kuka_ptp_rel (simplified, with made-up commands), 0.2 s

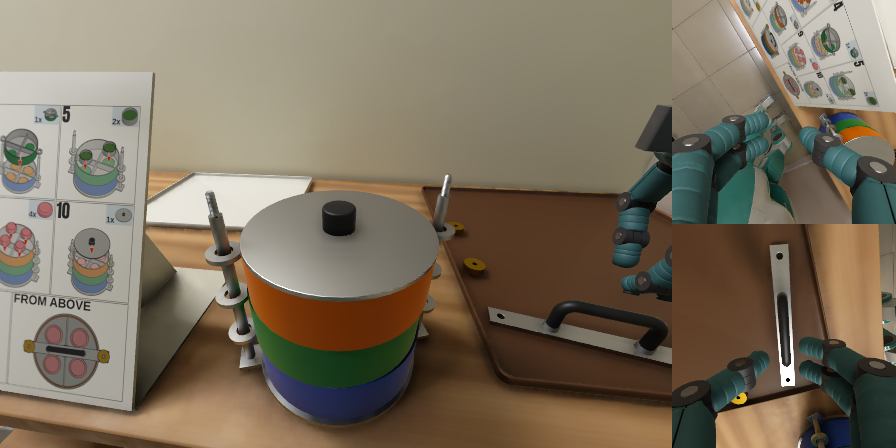R joints 75 79 -74 119 88 -78 -102, 386 -278 105, -1 0 -100, -94 35 1, 25, tips 0 -21 145, 12 21 146, -12 21 147. L joints 132 88 -100 121 -59 89 15, 342 255 335, 0 0 -100, 76 -65 0, 25, tips 0 22 146, 12 -21 147, -12 -21 146. Torso joints 481. Base. Head -1 30. Camera 198 -1 261, 87 -1 -50, -1 -100 0

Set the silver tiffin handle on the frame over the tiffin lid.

R: PTP_REL {A1 -1.46, A2 -0.60, A3 -0.65, A4 -0.29, A5 -1.71, A6 1.25, A7 -0.40}
L: GRIP(25.6)
